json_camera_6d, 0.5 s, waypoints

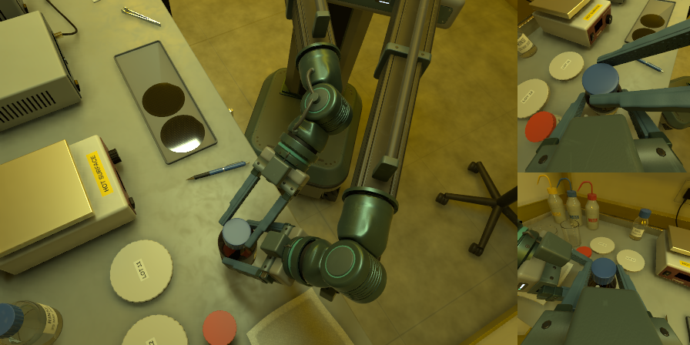R -32 93 625, -58 80 11, -76 -59 26, 46. L -31 125 671, -64 -1 77, 49 -77 40, 67. Camera 743, 4 -44 -90
{"right": {"position": [-0.032, 0.093, 0.625], "rotation": [-0.279, -0.068, -0.958, -0.762, -0.591, 0.264], "gripper": 0.046}, "left": {"position": [-0.031, 0.125, 0.671], "rotation": [-0.592, -0.634, -0.497, 0.493, -0.773, 0.399], "gripper": 0.067}}

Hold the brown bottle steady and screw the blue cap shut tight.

{"right": {"position": [-0.033, 0.095, 0.626], "rotation": [-0.208, -0.018, -0.978, -0.868, -0.457, 0.193], "gripper": 0.057}, "left": {"position": [-0.031, 0.125, 0.670], "rotation": [-0.595, -0.631, -0.498, 0.490, -0.775, 0.398], "gripper": 0.057}}
